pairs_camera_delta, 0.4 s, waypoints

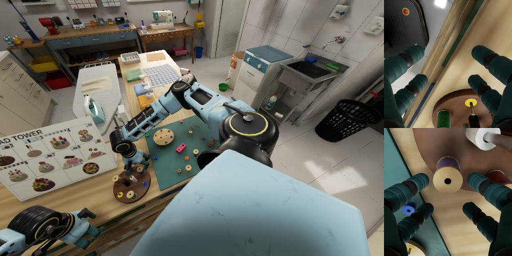R -263 188 645, 0 63 77, -99 13 -10, 39, tips 19 -27 131, 19 28 132, -19 25 131, -19 -25 131. L -375 372 479, 0 64 77, -78 -48 40, 48, tips 19 32 131, 19 -32 131, -19 -32 131, -19 32 131. Base. Head -60 50. Camera 684, 0 -63 -77

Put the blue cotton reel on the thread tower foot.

R: position x=+53 y=-42 z=-24 rotation rx=-0.3 ry=+6.6 rz=+8.2 grip=+1 thumb thumb_x=+0 thumb_y=-1 thumb_z=+0 middle middle_x=+0 middle_y=+2 middle_z=+0 ring ring_x=+0 ring_y=-2 ring_z=+0 | L: position x=+0 y=+0 z=+0 grip=-1 thumb thumb_x=+0 thumb_y=+0 thumb_z=+0 index index_x=+0 index_y=+0 index_z=+0 middle middle_x=+0 middle_y=+0 middle_z=+0 ring ring_x=+0 ring_y=+1 ring_z=+0 | head pan=+0.1 tilt=+0.0
